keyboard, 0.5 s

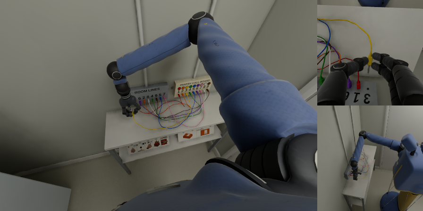R -191 674 529, 5 100 6, -97 6 -24, 7, tips 0 -16 176, 15 14 178, -15 13 178. Base. Head -22 48. Camera 798, 0 75 67, 100 0 0

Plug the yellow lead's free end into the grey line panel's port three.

> a6 r1 w25 q1 x7 thumb 0 -2 1 index 0 2 1 middle 0 2 0
